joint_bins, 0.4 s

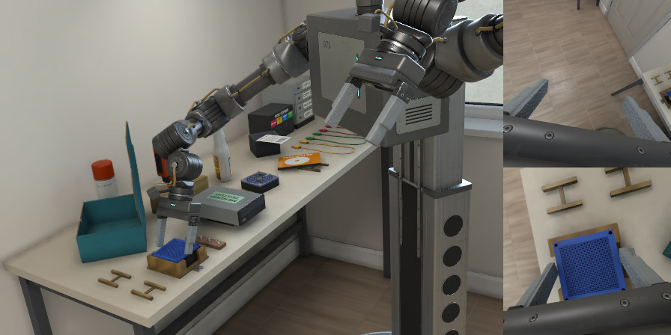R joints 54 26 -66 90 -67 -38 -82, 576 -122 833, 34 25 -91, 55 -83 -2, 91. L joints 32 120 1 143 -63 10 -32, 373 459 1256, 64 3 -76, 2 -100 -2, 110. Torso joints 785. Base. Camera 790 1183 1520, -30 -88 -35, -93 36 -10

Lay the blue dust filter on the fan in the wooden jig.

124 130 126 131 136 122 124 205 128 128 128 128 128 128 128 255 128 128 128 128
